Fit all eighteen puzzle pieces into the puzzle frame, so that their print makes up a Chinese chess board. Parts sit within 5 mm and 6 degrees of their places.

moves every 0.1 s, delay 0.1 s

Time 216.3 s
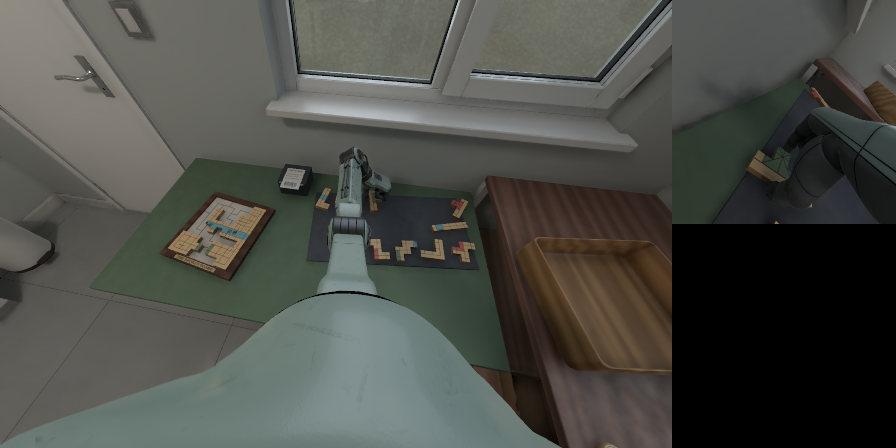C555 R546686417500600500600500503032t520521649i520591650m508552582r487549573e510622326

R500499500m500500496r500501497
R500494500
R500489500m500501497r500501497
R500482500
R498478499500499500500
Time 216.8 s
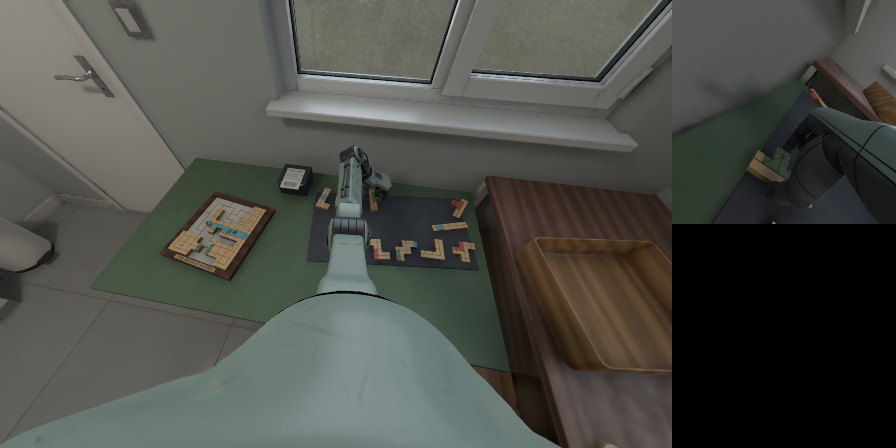C555 R546684417500600500600500503032t520521649i520591650m508553577r487550569e510622326

R492480497500498500500m500501500r500501499
R484486493500497500500
R473493489500495500500
R462498484500493500500
R452500481499491500500
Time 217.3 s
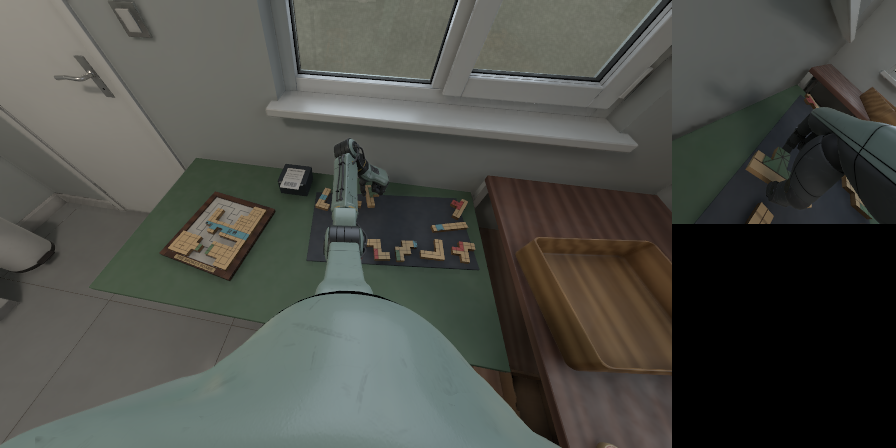C555 R539675414500600500600500508033t520521649i520591650m508554576r487552567e506628321

R448500479499489500500
R446501478500489500500
R445501478500489500500
R445500479499489501500
R445500478499489501500
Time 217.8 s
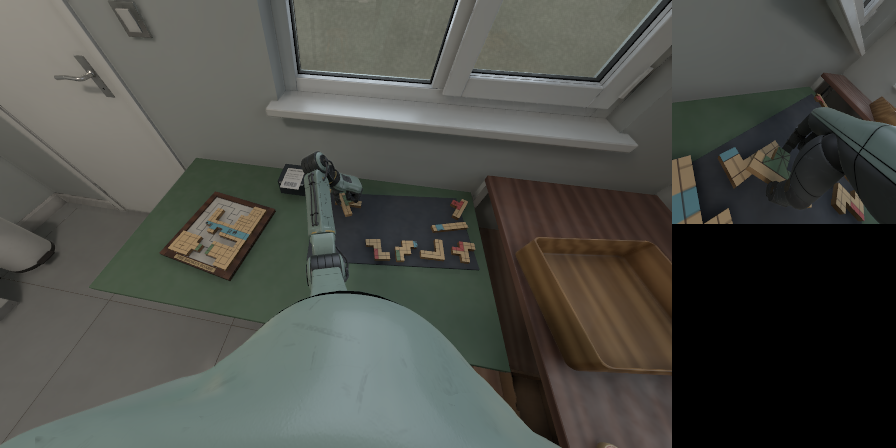C555 R508675401501600501595499530033t520521649i520591650m508554576r487552567e492643305

R445501478499489500500
R445501479499489500500
R445500479499489501500
R446500478500490501500
R446500478500490500500
